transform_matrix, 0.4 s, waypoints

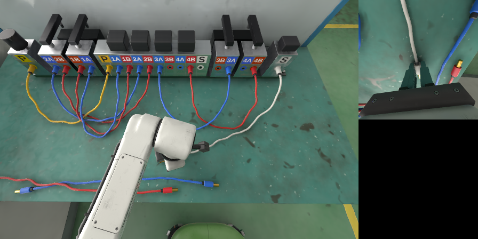R 577 229 16, -4 12 -99, -96 -28 0, 15. Base. Head 0 67. Camera 500 195 541, 39 0 -92, 0 -100 0
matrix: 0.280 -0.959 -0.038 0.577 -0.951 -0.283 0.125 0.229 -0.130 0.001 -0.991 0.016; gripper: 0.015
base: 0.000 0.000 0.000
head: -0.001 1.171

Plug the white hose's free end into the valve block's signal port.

matrix: 0.116 -0.993 -0.024 0.602 -0.986 -0.118 0.118 0.218 -0.120 0.010 -0.993 0.053; gripper: 0.000
